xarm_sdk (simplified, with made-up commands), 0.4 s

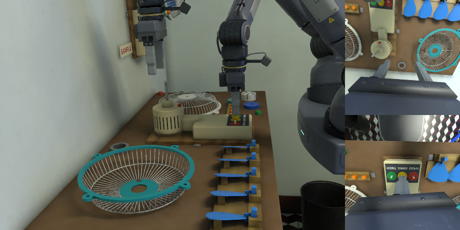R 362 18 83, 0 0 -100, -10 99 0, 0. L 561 129 242, 0 0 -100, 0 100 0, 70. Base. Camera 311 1009 407, 23 -92 -31, -97 -21 -8
right.set_servo_cartesian([362.4, 17.9, 83.1, 180.0, 0.1, -174.0])
right.set_gripper_position(0)
left.set_servo_cartesian([561.0, 129.0, 241.6, -179.9, 0.1, 179.9])
left.set_gripper_position(541)
base.move(0.0, 0.0, 0.0)

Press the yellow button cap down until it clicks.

right.set_servo_cartesian([361.0, 17.0, 73.2, 179.9, 0.1, -174.0])
right.set_gripper_position(1)
left.set_servo_cartesian([560.6, 128.8, 241.9, -179.9, 0.1, 179.9])
base.move(0.0, 0.2, 0.0)
